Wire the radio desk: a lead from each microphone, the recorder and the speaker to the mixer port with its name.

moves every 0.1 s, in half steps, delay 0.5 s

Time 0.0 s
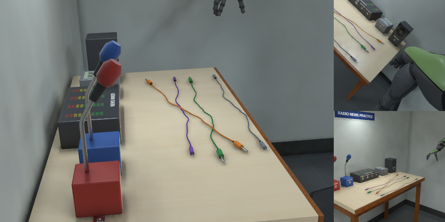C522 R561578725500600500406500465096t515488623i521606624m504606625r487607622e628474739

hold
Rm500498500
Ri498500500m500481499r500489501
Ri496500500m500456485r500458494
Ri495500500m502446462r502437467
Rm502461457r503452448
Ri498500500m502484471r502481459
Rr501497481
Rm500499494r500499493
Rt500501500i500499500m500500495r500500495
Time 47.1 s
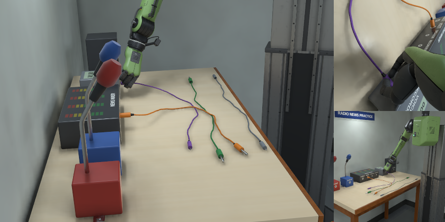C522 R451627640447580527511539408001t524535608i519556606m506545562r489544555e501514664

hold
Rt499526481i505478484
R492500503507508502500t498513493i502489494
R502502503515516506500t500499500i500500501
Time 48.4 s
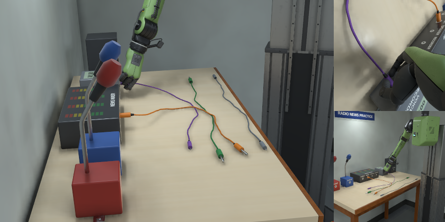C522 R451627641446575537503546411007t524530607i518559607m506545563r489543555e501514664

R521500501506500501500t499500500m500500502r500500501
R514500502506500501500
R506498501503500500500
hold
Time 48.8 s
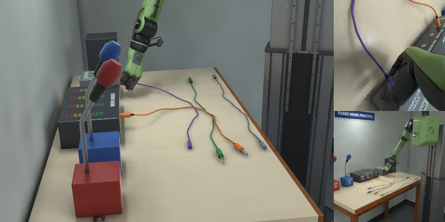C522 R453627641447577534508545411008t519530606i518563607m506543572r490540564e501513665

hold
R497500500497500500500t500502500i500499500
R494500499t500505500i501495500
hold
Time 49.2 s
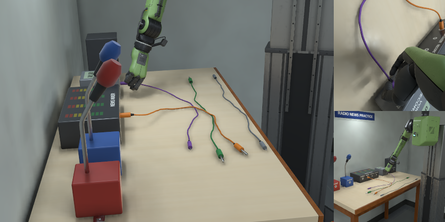C522 R457627642446576537509549413008t518530606i518563607m507543574r490540566e502512666

Ri500495500
Rt500502500i500495500
Ri500495500
Rt500502500i501495500
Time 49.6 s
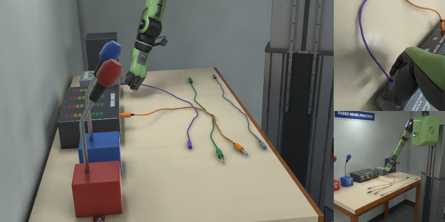C522 R456627642446576536509548413007t518531606i518563608m507543574r490540566e502512666

Rt500503500i500501500
R500500500t500499500i500499500
Rt501509494i502490493m500500499r500500498
R498500501t503518487i505481486m500500497r500500497
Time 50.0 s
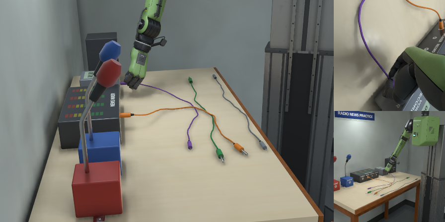C522 R456627642446576536509548412000t517536606i519556608m507543574r490540566e501512666

R496500501t504526480i506476479m500500497r500500497
R493500501497500500500m500500497r500500497
R490500500i506475479m500500497r500500497
Rt504526480m500500497r500500497
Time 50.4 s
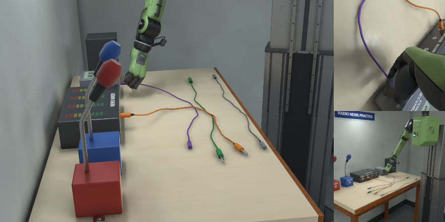C522 R456627641446576536509547412000t518536606i519555608m507543574r490540566e502512665

R488502501498500501500m500500497r500501497
R488502504
R486500505500500500500t503526479i506475480m500500497r500501497
R486500505t503527479m500500497
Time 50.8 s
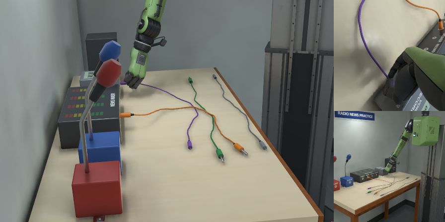C522 R456627642446577535509546412000t518537606i519555608m507543570r490540561e502513666

R485500504500500500500
R484500502t502527478m500501498r500501499
R481500502497500500500
R481502505
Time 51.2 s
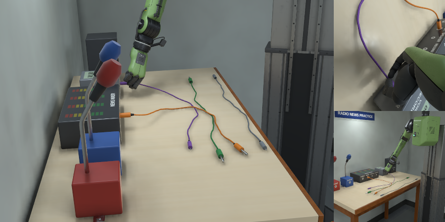C522 R455627641446577534509545411000t519537607i519554607m507543567r490541558e502513665

Rt501528477i505478484m500501499r500501500
hold
R488504507t500527479i504482489
R488504507
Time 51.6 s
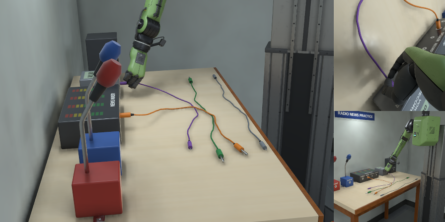C522 R455627641447578534508544411000t522536607i520552605m507544563r490542556e502513665

hold
R488504507t501527480
R496504508504500502500t499520486i502489494m500500502r500499502
R503506508507500502500t496507495i499504502m500499507r500499505
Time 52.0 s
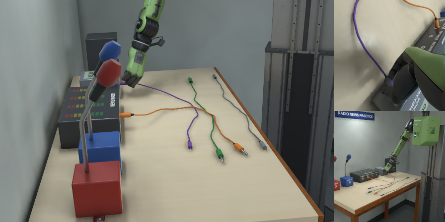C522 R454627641447578533508544411000t523537606i520548602m507545562r490543556e501513665

R503506508t495495500i497515505m499499510r500498509
R503504508t496493500i497516505r500498507
Rt497493501i497516507m500500505r500499505
R500502503500498500500i499507502m500500502
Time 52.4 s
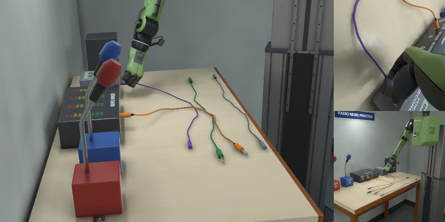C522 R454627641447578533509544411000t523537607i520548603m507545562r490543556e501513665

R506500498i500501500m500500502
R512498496503500500500i500498499m500500501
R512498496
hold
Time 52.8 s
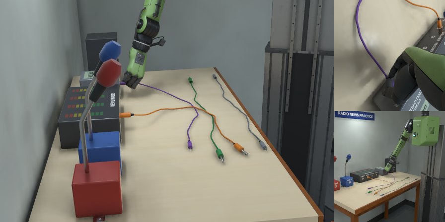C522 R455627642446577536508547412005t518532606i518562607m506544572r490540565e501512665

Ri500499500
hold
R500498500501500502500t500495500i500504500
R505494496507500502500
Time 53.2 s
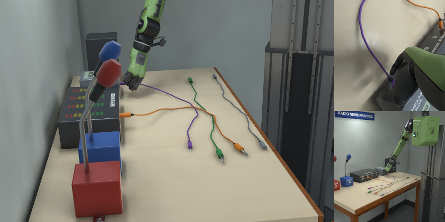C522 R456627642446576536509548413009t517530607i518565608m506544574r490540566e502512666

R511486491511502504500
R516474488519506511500
R520464487526512518500
R524454492528520524500
R526452498524530527500
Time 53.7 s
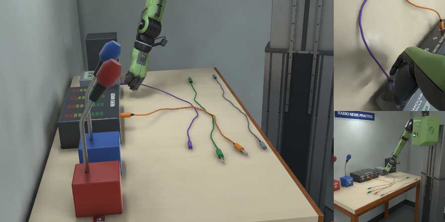C522 R456627642446576537508549413013t517527607i518566608m506544574r490540566e501512665

R524460502509548528500
R522472506494562528500
R519480505485568529500
R518484504483568531500
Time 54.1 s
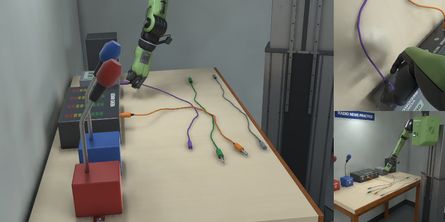C522 R460619640442561554495563423016t517525607i518568608m506544574r490540566e498508664

R518486504482568532500
R518488504483568533500
R516488505481566535500
R516488505483564536500
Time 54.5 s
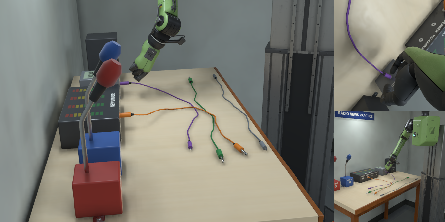C522 R466612641458551575452557433016t517525607i518568608m506544574r490540566e502513665

R518488504484564538500
R521490504486564541500
R519488505489564541500
R519488505492560542500
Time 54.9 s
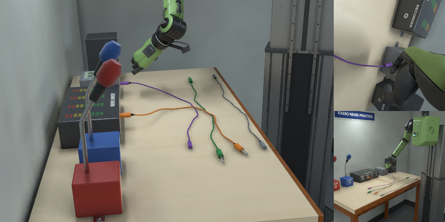C522 R471610642484555582414533461016t517525607i518568608m506544574r490540566e507522665

R515492503494546535500
R511494501495532526500
R506496501498516514500
R503498500
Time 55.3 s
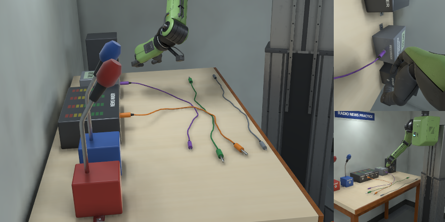C522 R475609643503562578400507498016t517525607i518568608m506544574r490540566e511531662

hold
hold
B499500499
B492500493
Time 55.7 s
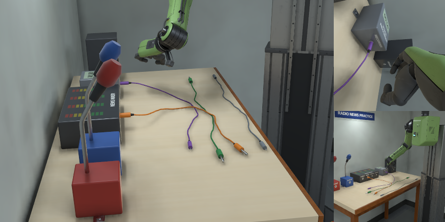C522 R479607643512568573406485529016t517525607i518568608m506544574r490540566e513536659

B479500480
R502500506 B464501466
B452502453
B443503446
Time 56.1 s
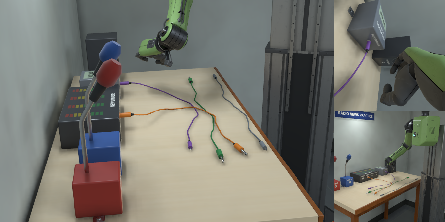C522 R479607643512567573406485529016t517525607i518568608m506544574r490540566e514536660

B440503444
B441503446
B446503451
B455502459
